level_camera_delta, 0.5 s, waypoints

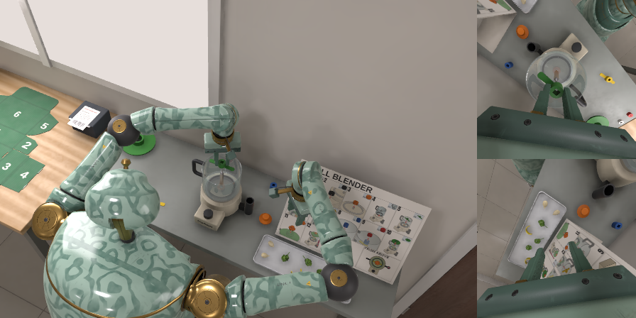R 235 1118 669, 0 100 0, -34 0 94, 48. L 2 1082 842, 0 100 0, -100 0 -9, 24. Base. Camera 1318, 4 78 62, 100 -5 0

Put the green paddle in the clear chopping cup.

R500500500 L501546499501496500476 B500500500
